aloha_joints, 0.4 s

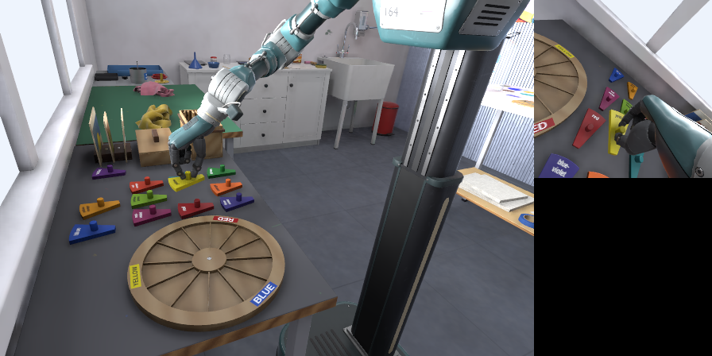R joints 5 56 -39 114 14 -55 56, 440 -233 76, 1 0 -100, 100 -2 1, 1, tips 14 36 124, 16 60 125, 6 44 69, -10 40 61, -21 40 55. Torso joints 842. Base. Camera 573 451 425, -40 -79 -46, -90 42 6
[0.080, 0.980, -0.673, 1.996, 0.251, -0.953, 0.975, 0.01, 0.014, 0.036, 0.124, 0.016, 0.060, 0.125, 0.006, 0.044, 0.069, -0.010, 0.040, 0.061, -0.021, 0.040, 0.055, 0.842, 0.000, 0.000, 0.000]

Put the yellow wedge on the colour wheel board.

[0.246, 0.651, -0.762, 1.929, 0.118, -1.219, 0.957, 0.00, 0.015, 0.045, 0.121, 0.016, 0.052, 0.122, 0.006, 0.044, 0.065, -0.010, 0.041, 0.057, -0.021, 0.041, 0.052, 0.842, 0.000, 0.000, 0.000]
